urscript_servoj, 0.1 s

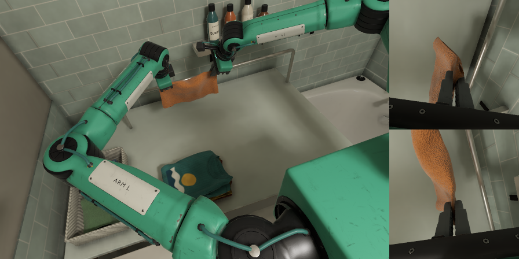R joints 111 7 -112 76 -88 53 -14, 738 86 299, 48 22 -85, 88 -12 47, 5. L joints 96 46 -89 90 78 -73 -44, 741 282 297, 46 -7 -88, 89 3 46, 5. Torso joints 695. Base. Camera 5 318 820, 66 -10 -74, -29 -95 -13
servoj([1.9356, 0.1266, -1.9537, 1.3284, -1.5412, 0.9317, -0.2481]) # right
rq_move(243) # right
servoj([1.6833, 0.8097, -1.5518, 1.5650, 1.3597, -1.2753, -0.7685]) # left
rq_move(242) # left
set_torso([0.695])
set_base([0.000, 0.000, 0.0000])

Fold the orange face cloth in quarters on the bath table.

servoj([1.9354, 0.1300, -1.9528, 1.3301, -1.5402, 0.9308, -0.2487]) # right
rq_move(255) # right
servoj([1.6844, 0.8085, -1.5519, 1.5676, 1.3582, -1.2775, -0.7653]) # left
rq_move(245) # left
set_base([0.000, -0.001, -0.0022])
